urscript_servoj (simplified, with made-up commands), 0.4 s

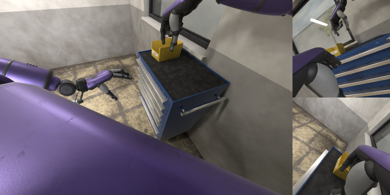R joints 110 5 -84 73 -94 67 -153, 810 181 309, 0 0 -100, 71 71 0, 51, tips 27 29 218, 27 135 219, 11 76 130, -17 70 115, -38 68 104. L joints 11 107 -51 136 94 30 -7, 553 431 40, 45 -44 -78, -76 27 -59, 168, tips 26 19 216, 37 -182 218, 7 -183 219, -22 -184 213, -49 -181 180. Torso joints 397. Camera 131 32 577, 58 26 -77, 41 -91 -1
right: servoj([1.9184, 0.0824, -1.4669, 1.2820, -1.6396, 1.1760, -2.6631])
right: rq_move(178)
right: set_thumb([0.027, 0.029, 0.218])
right: set_index([0.027, 0.135, 0.219])
right: set_middle([0.011, 0.076, 0.130])
right: set_ring([-0.017, 0.070, 0.115])
right: set_little([-0.038, 0.068, 0.104])
left: servoj([0.1873, 1.8697, -0.8945, 2.3740, 1.6435, 0.5268, -0.1275])
left: rq_move(0)
left: set_thumb([0.026, 0.019, 0.216])
left: set_index([0.037, -0.182, 0.218])
left: set_middle([0.007, -0.183, 0.219])
left: set_ring([-0.022, -0.184, 0.213])
left: set_little([-0.049, -0.181, 0.180])
set_torso([0.397])

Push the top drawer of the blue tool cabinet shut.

halt
